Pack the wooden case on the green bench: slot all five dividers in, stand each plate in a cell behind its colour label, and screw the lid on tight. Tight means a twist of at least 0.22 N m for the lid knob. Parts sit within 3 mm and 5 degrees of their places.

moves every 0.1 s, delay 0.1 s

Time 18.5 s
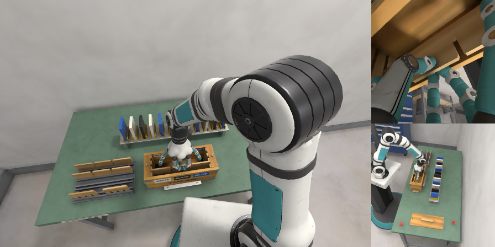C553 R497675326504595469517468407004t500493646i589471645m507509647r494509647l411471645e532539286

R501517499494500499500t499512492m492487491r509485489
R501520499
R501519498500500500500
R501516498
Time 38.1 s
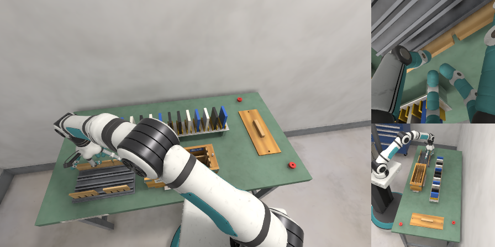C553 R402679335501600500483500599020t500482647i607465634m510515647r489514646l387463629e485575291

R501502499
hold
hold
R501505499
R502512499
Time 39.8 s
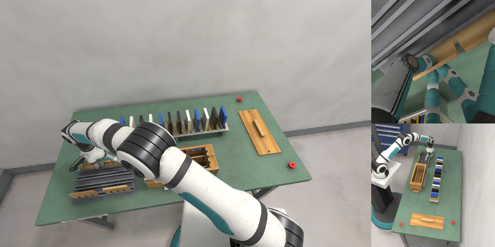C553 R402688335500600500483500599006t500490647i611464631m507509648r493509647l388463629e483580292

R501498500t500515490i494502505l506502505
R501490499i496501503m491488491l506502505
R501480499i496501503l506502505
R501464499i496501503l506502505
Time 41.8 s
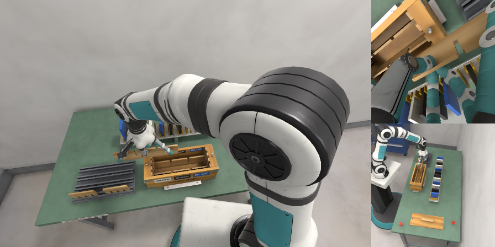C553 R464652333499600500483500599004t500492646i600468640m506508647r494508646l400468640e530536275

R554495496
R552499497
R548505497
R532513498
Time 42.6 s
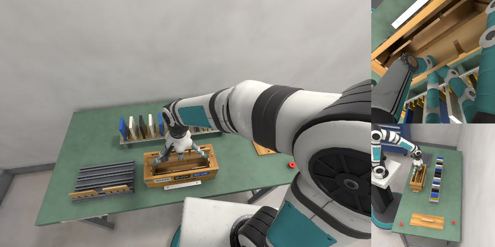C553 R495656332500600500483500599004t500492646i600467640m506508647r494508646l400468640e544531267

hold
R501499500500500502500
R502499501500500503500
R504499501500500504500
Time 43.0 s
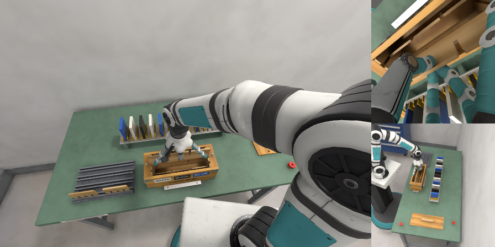C553 R495656332499600500483500599004t500492646i600467640m506508647r494508646l400468640e544531267

R504499501500500504500
R502501500
R501504500500500501500
R502506500
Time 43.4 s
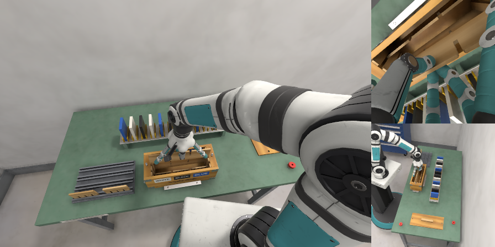C553 R496657332494600500483499599004t500492646i600467640m506508647r494508646l400468640e545531266

R503506500
R501506499501500498500
R500506499501500497500
R499507499501500496500
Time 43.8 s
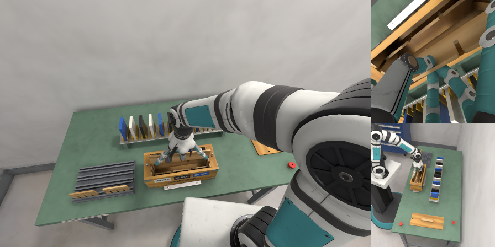C553 R496660332495600500483499599004t500492646i600467640m506508647r494508646l400468640e544532268

R498507499501500496500m491487490
R499504499501500497500
hold
hold
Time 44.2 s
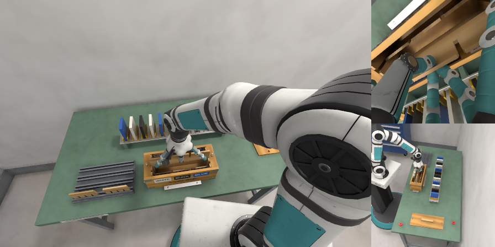C553 R496663332501600502483498599004t500492646i600467640m506508647r494508646l400468640e541532270

R501505499
R500513499499500500500
R500518500497500499500
R500520501496500499500
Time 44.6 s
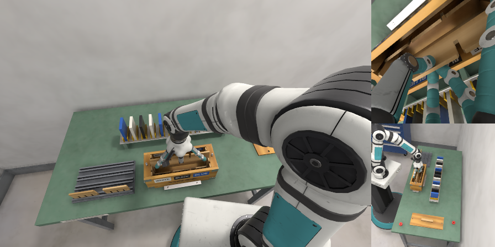C553 R496666332501600501483499599004t500492646i600467640m506508647r494508646l400468640e540533272

R501522501495500500500
R501522500495500500500
R501521500496500499500
R501521499497500499500
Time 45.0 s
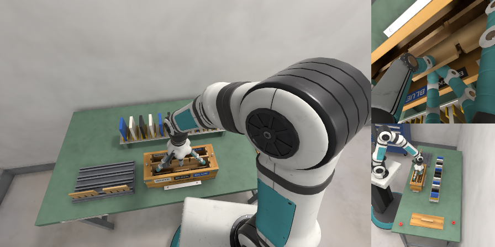C553 R496675332502600494483506598003t500492646i600467640m506508646r494508646l400468640e534536281

R501519499498500500500
R501515500
R501508500m491488491r509490493
hold
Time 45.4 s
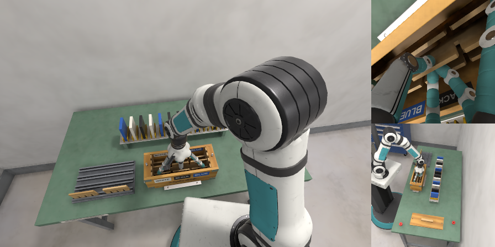C553 R496684332503599490483510598003t500491646i600467640m506508646r494508646l400468640e529540288

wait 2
R500499499t500508496m495494496r504495497
Rt500501500m499500500r500500499
Rt500499500m500501500r500501500
Rm500501499
Rt500500499m501500499r500500499
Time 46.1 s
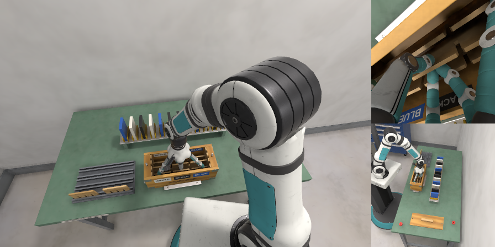C553 R495685332503600491483510598006t500490647i600467640m507509647r493509647l400468640e529540289

Rt500499499m501500499r499501499
Rt500496499m502502499r498503499
Rm501503500
Rt500497500i505498496l495498496
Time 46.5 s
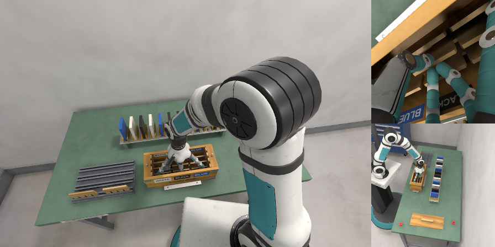C553 R495685332503600491483510598008t500489646i600467640m508509646r492510646l400468640e529540289

Ri506498495r499502501l494498495
hold
hold
R501490499501500500500
R501480499502500501500r500501501
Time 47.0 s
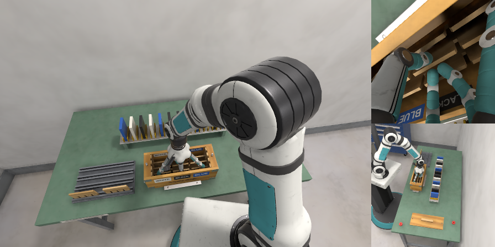C553 R495685332503600491483510598014t500485646i602467639m509512646r491512646l398467639e529540289

R501469498503500501500i507498495
R499462497503500500500i508498494l490497492
R487463493502500500500i506498495
R473470489501500500500t500498500m501502500r499501499l492497493
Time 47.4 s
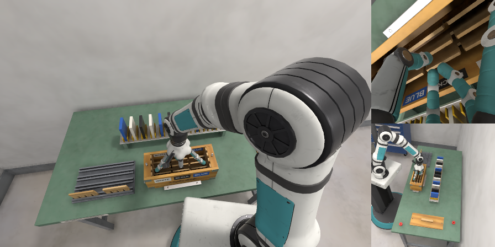C553 R495672332502600495483505598015t500485646i605466636m509512646r491513647l397467638e535535279

R461483485501500500500t500497500i505498495m502502500
R455494483i505498495l497499497
R453498482500500501500r499501500
R453499482
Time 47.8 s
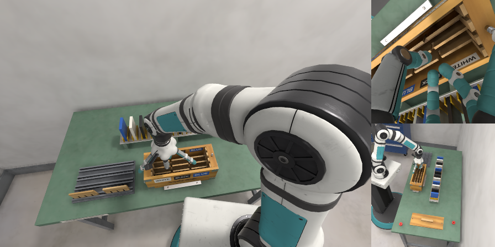C553 R479664326502600497483504599018t500483646i610464631m510514646r490514646l389464631e533535274

R453498481501500501500
R452498481
R452498481501500502500
R453499482
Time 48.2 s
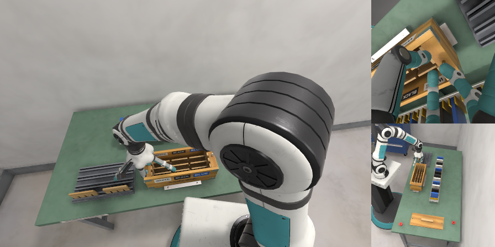C553 R461664319502600498483502599020t500482646i612463629m510514646r490514646l388464630e523538275

R453499482501500501500
R453500482501500501500
R455506482
R460515484
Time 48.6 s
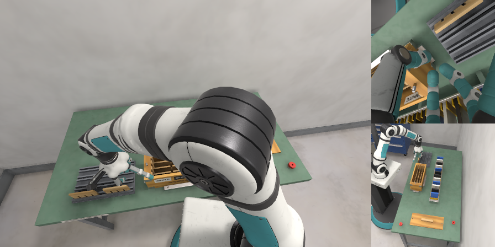C553 R437664310501600500483500599020t500482646i612463629m510514646r490514646l388463630e512542274

R473527489
R487534495501500501500
R497530499
R501521500
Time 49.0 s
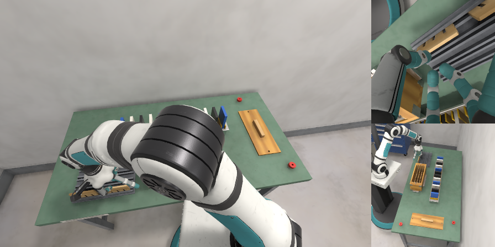C553 R425674305501600500483500599020t500482646i612463629m510514646r490514646l388463630e501550275

R502511500
hold
hold
hold
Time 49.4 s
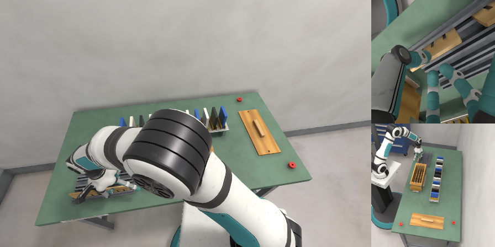C553 R424681305500600501483499599020t500482646i612463629m510514646r490514646l388463630e498553276

hold
hold
R501499500
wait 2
R501506500
R501513500499500501500
R501515500
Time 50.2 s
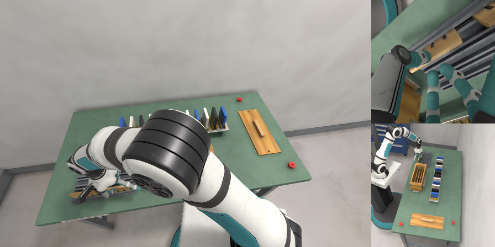C553 R424683305500600500483500599020t500482646i612463629m510514646r490514646l388463630e497553277

R501514500500500500500t500501500m499499500r501499500
R501509500t500504500m497497500r503496500
R500503500
Rt500504500m497496500r503496500
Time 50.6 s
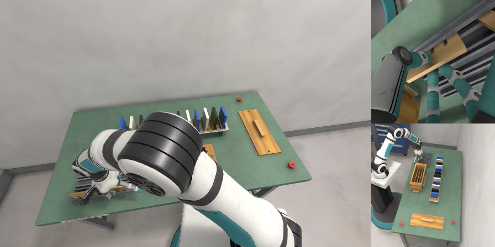C553 R424688305500600500483500599016t500484646i612463629m509513647r491513647l388463630e495556278

R501500499t500504500m497496500r503496500
Rt500504500m497496500r503496500
Rt500504500m497496500r503496500
Rt500501500m496495500r504495501
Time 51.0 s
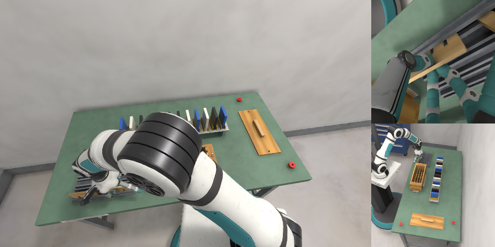C553 R424688305500600500483500599007t500489647i612463629m507509647r493509647l388463630e495556278

Rt500501499m497497499r502498498
Rt500507496i498501502m495494495r505494495l502501502
Rt500513492i495502504m492491491r508491491l506502505
R501498500t500516490i494502505m491489490r510488490
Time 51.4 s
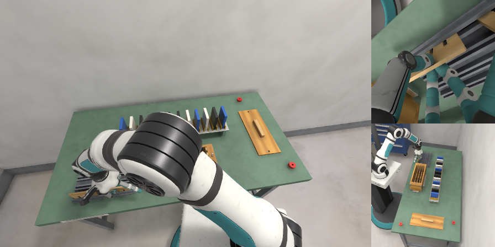C553 R424688305500600500483500599004t500489647i612463630m506507647r493507647l388464630e495556278

R501490500i494502505l506502505
R501481500i494502505l506502505
R501467500t500514492i494502505l506502505
R501455499i494502504l506502504
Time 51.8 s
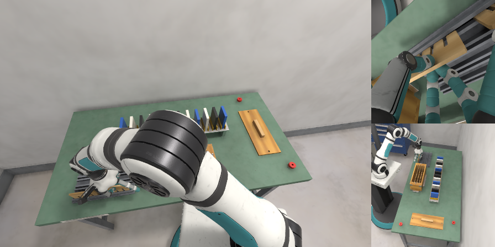C553 R424683305500600500483500599003t500490646i604466636m506507647r494507647l396466636e497554277

R501449499i494502504l506502504
R502448500500499500500i494502504l506502504
R507450502500496500500i493502504l507502504
R515454505500493500500i493502504
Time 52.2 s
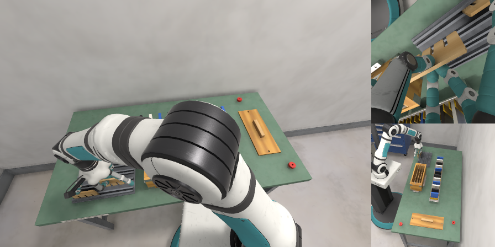C553 R425661305499600500482500598003t500490646i598468641m506507647r494507647l403468641e506546274

R528469509500486499500i493502504
R540485512500479499500i495502503l503501501
R545495515500476500500
R545499515500476500500l503501501
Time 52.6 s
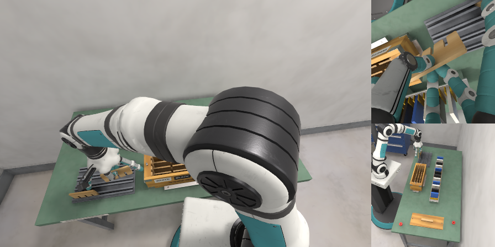C553 R438650310499600500458500591003t500490646i590470645m506507647r494507647l408470644e518539271

R545500514500476499500
R544500514500475499500
R545500515500475499500
R545501515500476500500
